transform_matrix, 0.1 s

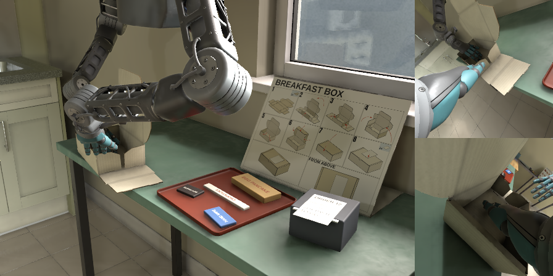R 128 -239 802, 3 -11 -99, -20 97 -11, 29, tips 55 104 74, 27 143 97, 4 153 102, -18 145 98. L 221 97 876, 2 6 -100, 30 95 7, 29, tips 56 -104 74, 27 -143 97, 4 -154 102, -18 -145 97. Base. Camera 507 1123 1330, -48 -81 -33, -86 51 0
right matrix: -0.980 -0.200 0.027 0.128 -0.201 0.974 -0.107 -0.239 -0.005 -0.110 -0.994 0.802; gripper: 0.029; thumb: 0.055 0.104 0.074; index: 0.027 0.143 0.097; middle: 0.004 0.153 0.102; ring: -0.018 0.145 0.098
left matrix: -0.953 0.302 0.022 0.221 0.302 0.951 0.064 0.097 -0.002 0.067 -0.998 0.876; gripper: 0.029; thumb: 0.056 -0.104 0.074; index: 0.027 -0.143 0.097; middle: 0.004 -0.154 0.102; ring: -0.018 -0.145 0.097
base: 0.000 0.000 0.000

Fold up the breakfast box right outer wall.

right matrix: -0.980 -0.197 0.030 0.128 -0.199 0.965 -0.172 -0.245 0.005 -0.175 -0.985 0.794; gripper: 0.014; thumb: 0.056 0.104 0.074; index: 0.026 0.143 0.097; middle: 0.002 0.132 0.119
left matrix: -0.952 0.306 -0.030 0.249 0.302 0.949 0.095 0.103 0.058 0.081 -0.995 0.869; gripper: 0.030; thumb: 0.055 -0.104 0.075; index: 0.026 -0.144 0.097; middle: 0.004 -0.153 0.102
